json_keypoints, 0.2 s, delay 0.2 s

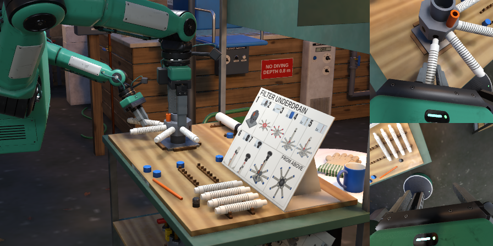R 460 -349 355, 0 0 -100, 0 -100 0, 110. L 490 495 92, 46 -33 -82, -57 -82 1, 22. Base. Camera 230 -1577 698, 19 94 -28, 98 -20 -1
{"right": {"points": [459.9, -349.3, 474.9, 459.6, -284.3, 354.9, 459.6, -414.3, 354.9]}, "left": {"points": [434.2, 534.0, 191.1, 477.7, 477.3, 92.4, 501.9, 512.2, 92.2]}, "base": [0.0, 0.0, 0.000]}

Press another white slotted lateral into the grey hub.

{"right": {"points": [459.9, -349.2, 474.9, 459.6, -284.2, 354.9, 459.6, -414.2, 354.9]}, "left": {"points": [445.7, 525.8, 191.4, 495.5, 478.1, 92.7, 507.2, 494.9, 92.6]}}
